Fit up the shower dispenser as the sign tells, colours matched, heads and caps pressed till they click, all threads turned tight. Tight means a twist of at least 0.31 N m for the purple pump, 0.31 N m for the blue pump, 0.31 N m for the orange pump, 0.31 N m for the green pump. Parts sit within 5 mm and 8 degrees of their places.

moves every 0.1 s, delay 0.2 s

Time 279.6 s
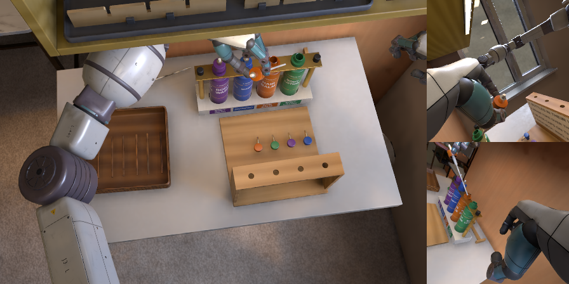C570 R625729388476595520428469562028t524524633i525591635m509554593e694673257 L530708376550580467417555510014t521466653i523419654m509444579e428696305

L515485522486488506500e517488509
L515486523486488506500
L514486523486488506500
L512488521486488507500
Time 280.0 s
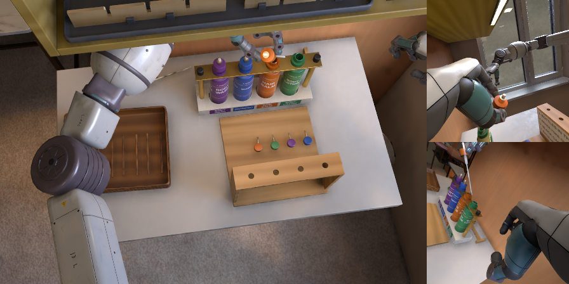C570 R625728388476595520428469562028t524524633i525591635m509554593e694673257 L535702383549577460414549488014t521466653i523419654m509444579e434693308

L511490520486487507500
L509491519486487507500
L507494518486488507500
L504494517486488507500
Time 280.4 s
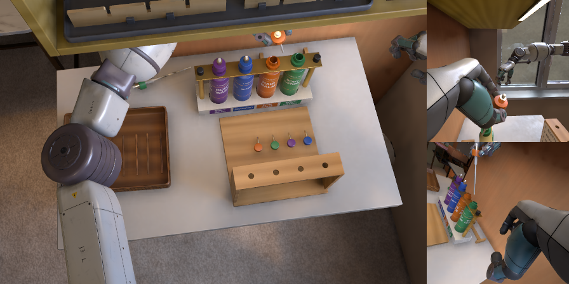C570 R625728388476595520428469562028t524524633i525591635m509554593e694673257 L540696392550573452414536464014t521466653i523419654m509444579e441686312

L503496516486488507500t501488497i502512497e508483504
L502497515486488507500t501486496i502514496
L501497514487489507500t501485496
L500499510490492505500t501488497i502512497
